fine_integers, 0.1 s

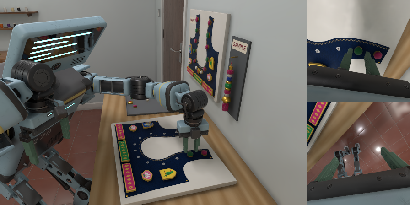R 358 -213 219, 0 0 -100, 0 -100 0, 110. L 691 124 54, 0 0 -100, 87 50 0, 32. Base. Camera 811 -576 590, -33 84 -43, 93 36 -1
35756,-21325,21871,31412,5,-5,11000,69119,12406,5391,-15754,-27128,-15,3166,0,0,0

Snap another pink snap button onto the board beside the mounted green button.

35760,-21309,21854,31411,3,-3,11000,68271,14831,7205,-15739,-27138,-14,3166,-17,2,1
